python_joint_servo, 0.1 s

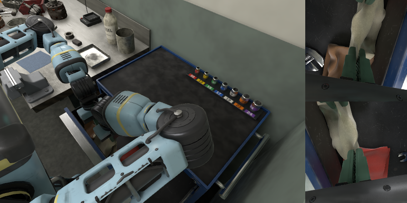R joints 112 14 -120 119 84 -58 15, 307 -26 99, -2 7 -100, 100 -1 -2, 2. L joints 98 33 -111 126 73 -59 6, 301 62 89, -4 -25 -97, -100 2 4, 3. Torso joints 496. Base. Camera 188 -381 761, 44 45 -78, 73 -69 1
right.servo_j([1.946, 0.245, -2.094, 2.085, 1.461, -1.008, 0.264])
right.gripper.move(0.002)
left.servo_j([1.709, 0.568, -1.932, 2.201, 1.280, -1.037, 0.099])
left.gripper.move(0.003)
torso.move(0.496)
base.move(0.000, 0.000, 0.000)

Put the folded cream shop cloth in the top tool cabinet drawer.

right.servo_j([1.943, 0.221, -2.136, 2.088, 1.284, -1.011, 0.372])
right.gripper.move(0.000)
left.servo_j([1.692, 0.561, -1.954, 2.201, 1.097, -1.044, 0.161])
left.gripper.move(0.000)
